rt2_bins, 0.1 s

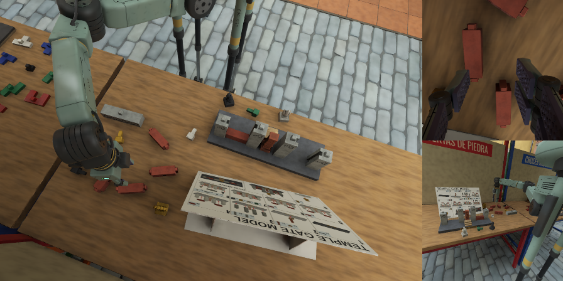R 827 13 118, 0 0 -100, -92 -40 0, 50. Base. Camera 891 274 761, -36 -8 -93, -34 94 5

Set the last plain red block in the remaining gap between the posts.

0 135 128 117 128 128 128 149 128 128 128
